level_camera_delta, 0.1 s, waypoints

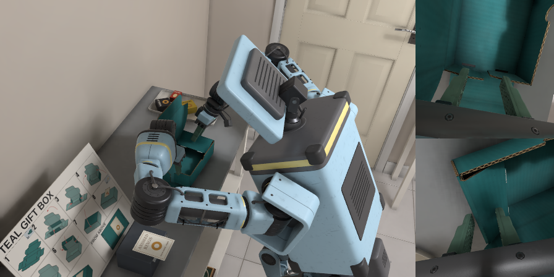R 13 1048 1286, -41 91 -10, -39 -27 -88, 34. L -72 1043 1096, 11 97 21, 90 -1 -43, 50. Base. Camera 1975, 3 63 77, 100 -5 0

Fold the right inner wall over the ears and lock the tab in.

R494513501517503506499 L502515498497500496499 B500500500
